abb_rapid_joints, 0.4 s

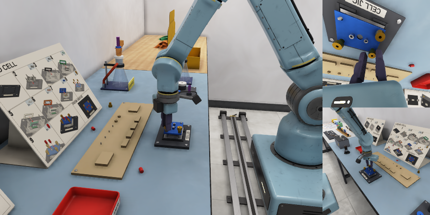R joints 0 27 0 124 -9 34 -41, 468 1 59, -1 0 -100, -54 84 1, 21. Torso joints 462. Base. Camera 382 765 459, 13 -91 -40, -99 -14 1
MoveAbsJ [-0.1,27.2,0.0,124.0,-8.6,34.0,-41.3], vmax, fine, tool0;
g_MoveTo 20.7;
Set_torso [461.8];
Set_base [0.0,0.0,0.0];

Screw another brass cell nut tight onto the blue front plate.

MoveAbsJ [11.9,27.3,14.1,125.0,-22.8,34.1,-81.0], vmax, fine, tool0;
Set_base [0.0,-0.1,0.0];
